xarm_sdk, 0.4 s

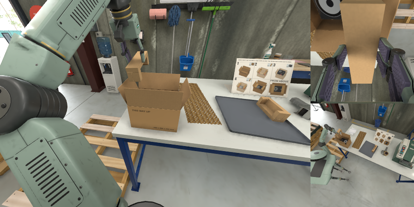R 739 -34 359, 37 -19 -91, 36 93 -5, 53. Base. Head -12 35. Camera 242 -18 457, 80 -17 -57, -21 -98 0
arm.set_servo_cartesian([739.1, -34.5, 358.8, -176.6, 24.6, 160.3])
arm.set_gripper_position(377)
base.move(0.0, 0.0, 0.0)
head.move(-11.9, 34.9)

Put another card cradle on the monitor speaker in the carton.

arm.set_servo_cartesian([736.4, -36.1, 310.0, -179.1, 17.7, 160.0])
arm.set_gripper_position(286)
base.move(-0.1, 0.0, 0.0)
head.move(-12.0, 34.9)
